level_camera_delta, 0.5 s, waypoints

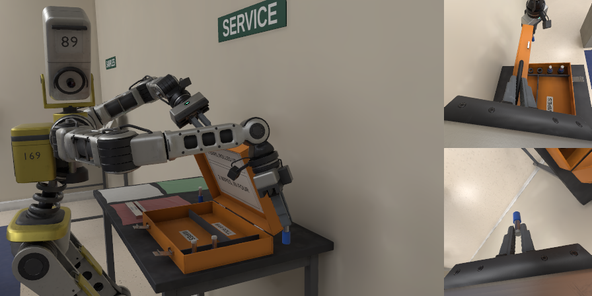R 134 303 879, 33 94 -9, 28 0 96, 12. L -40 136 1176, 60 63 -49, -80 47 -37, 10. Base. Camera 450, 0 16 99, 100 3 0

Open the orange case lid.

R500500500500500500488 L553488527505498493498 B500500500
